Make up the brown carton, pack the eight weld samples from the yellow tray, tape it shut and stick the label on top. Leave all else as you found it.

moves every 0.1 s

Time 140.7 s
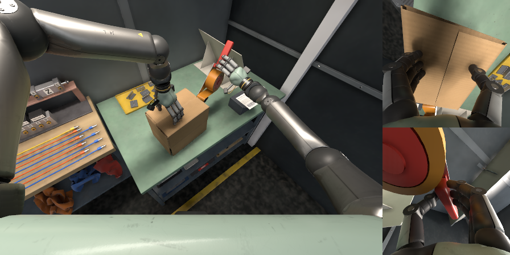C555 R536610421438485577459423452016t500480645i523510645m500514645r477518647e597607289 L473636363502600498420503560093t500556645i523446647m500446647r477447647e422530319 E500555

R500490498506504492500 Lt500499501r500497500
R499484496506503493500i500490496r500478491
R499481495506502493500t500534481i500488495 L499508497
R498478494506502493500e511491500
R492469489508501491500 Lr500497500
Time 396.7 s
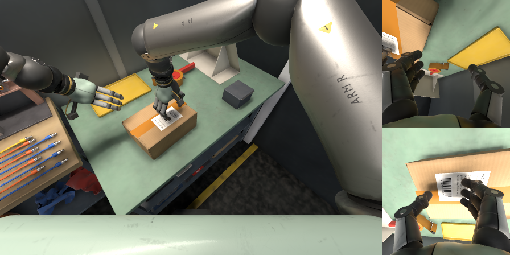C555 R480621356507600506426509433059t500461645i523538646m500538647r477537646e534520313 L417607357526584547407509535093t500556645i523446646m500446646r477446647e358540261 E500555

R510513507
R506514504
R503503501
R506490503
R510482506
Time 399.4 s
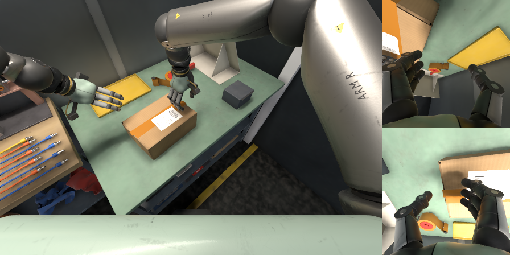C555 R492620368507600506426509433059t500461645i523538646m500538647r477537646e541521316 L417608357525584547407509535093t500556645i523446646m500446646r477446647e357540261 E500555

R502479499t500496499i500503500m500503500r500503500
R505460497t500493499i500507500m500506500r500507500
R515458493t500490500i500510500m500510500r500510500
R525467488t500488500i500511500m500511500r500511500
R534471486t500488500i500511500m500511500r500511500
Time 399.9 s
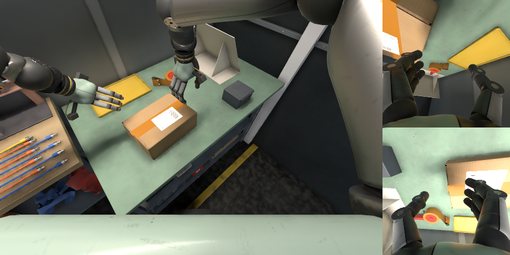C555 R498605365507600506426509433076t500453645i523547647m500547647r477547646e549511313 L417608357526584547407509535093t500556645i523446646m500446646r477446647e358540261 E500555

R539474485
R540476484
R540475483e536481485
R540475483e534481483
R537477484
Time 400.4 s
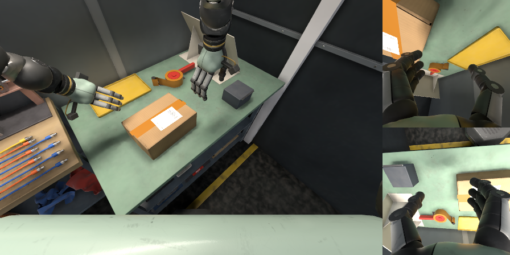C555 R519591357507600506426509433091t500445645i523554647m500554647r477554646e570500305 L417608357526585547407509535093t500556645i523446646m500446646r477446647e357540261 E500555

R524485490
hold
hold
hold
hold
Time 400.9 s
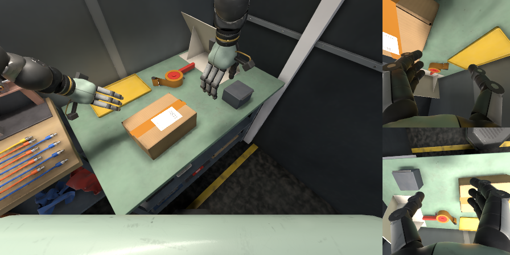C556 R524588355507600506426509433092t500444645i523554647m500554647r477554646e575498302 L417608357526585547407509535093t500556645i523446646m500446646r477446647e357540261 E500555

R502499498
hold
R502499498
hold
hold
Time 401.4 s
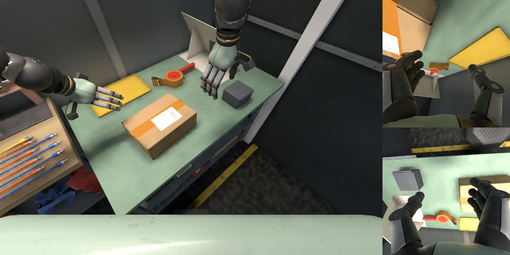C555 R525588355507600506426509433092t500444645i523554647m500554647r477554646e575498302 L417608357525584547407509535093t500556645i523446646m500446646r477446647e357540261 E500555

hold
R501498499 L501498499
R502494499e498496501 L501494499e501495502
R502489499e499490501 L501488499e501489502
R501484498e499485501 L501483499e501483502
R501479498e498481501 L501479498e501480502
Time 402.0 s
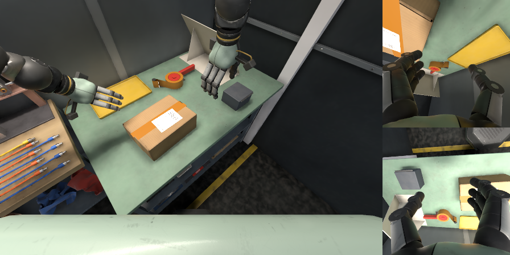C555 R525587355507600506426509433092t500444645i523554647m500554647r477554646e575498302 L417607357525584547407509535093t500556645i523446646m500446646r477446647e357540261 E500555

R501475499e498479500 L501474498e501478502
R501474499e498479500 L501473499e501477502
R501477499e498480501 L502476499e501478503
R501479499e498480501 L502479499e501478503
R501480499e498480501 L501479499e501479502
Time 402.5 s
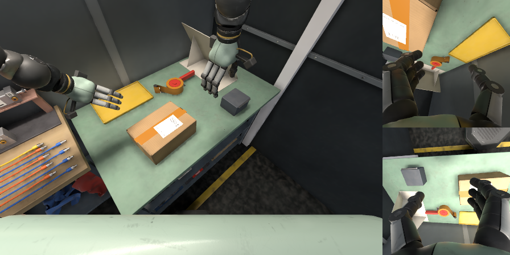C555 R525586355507600506426509433092t500444645i523554647m500554647r477554646e575497302 L417606357525585547407509535093t500556645i523446646m500446646r477446647e357540261 E500555

R501478498e498480501 L501477499e501479502
R501479498e499481501 L501479499e501479502
R501479498e499481501 L501479499e501479502
R502480499e498481502 L501479499e501480502
R502479499e498480502 L501479499e501479502
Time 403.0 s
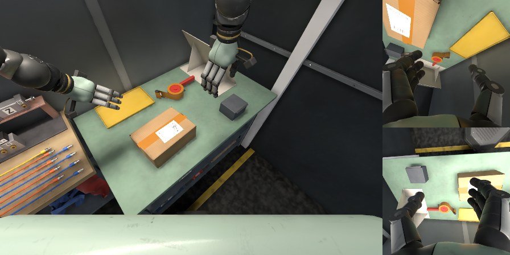C555 R525586355507600506426509433092t500444645i523554647m500554647r477554646e575497301 L417606357526584547407509535093t500556645i523446646m500446646r477446647e357540261 E500555

R501478499e498480501 L501477499e501478502
R501479499e498480501 L501478499e501478502
R501479498e498480501 L501478498e501478502
R501480498e498481502 L501480498e501479502
R501478499e498481501 L501478499e501479502
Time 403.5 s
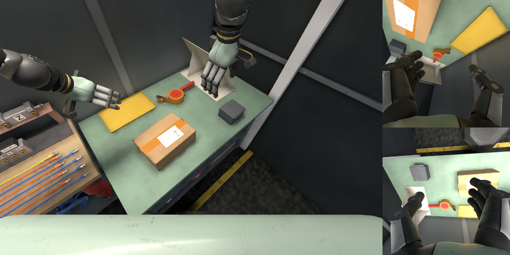C555 R525586355507600506426509433092t500444645i523554647m500554647r477554646e575497301 L417606357525585547407509535093t500556645i523446646m500446646r477446647e357540261 E500555

R501479499e498482501 L501479499e501480503
R501481498e499482502 L502480499e501481503
R502482498e499481502 L502481498e501479503
R502484499e499482503 L501483498e501478502
R501489499e498488503 L501488499e501484502
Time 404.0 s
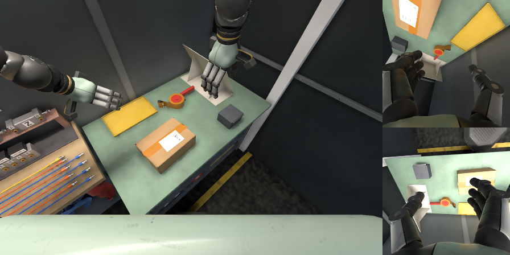C555 R525587355507600506426509433092t500444645i523554647m500554647r477554646e576498302 L417607356525585547407509535093t500556645i523446646m500446646r477446647e357540261 E500555

R501494499e498495502 L501494499
hold
hold
R501499498
hold
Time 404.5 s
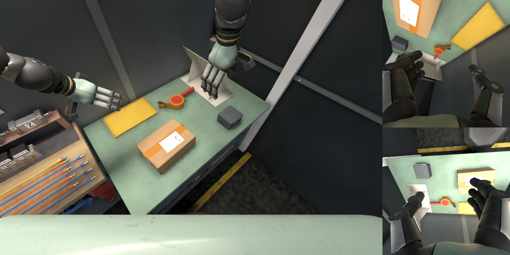C555 R525587355507600506426509433092t500444645i523554647m500554647r477554646e576498302 L417608357525585547407509535093t500556645i523446646m500446646r477446647e357540261 E500555

R502499498
R512501497503502502500 L513507499498495500500t500504500i500497500m500496500r500496500
R525505496506504505500 L529519499494489500500t500507500i500493500m500493500r500493500
R534508496507505507500 L540526499492486500500t500510500i500490500m500490500r500490500
R538509496508505508500 L543527499492484500500t500511500i500489500m500489500r500489499
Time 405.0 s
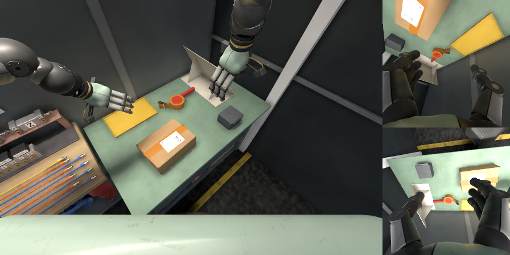C555 R534590354502599513422509438092t500444645i523554647m500554647r477554646e590500299 L427615357520588544403511521105t500561645i523439646m500439646r477440647e363536273 E500555

R536509495508505507500 L541527499492484500500t500509501i500490501m500490501r500488500
R533508493508505507500e544513479 L538528498492484499500t500507502i500492501m500492501r500490500e536493550
R531508493508505507500 L536528498492485499500t500505501i500494500m500494500
R531508494508505506500 L536528498492485499500t500506500
R533509495508505506500 L538528499492484499500t500504499
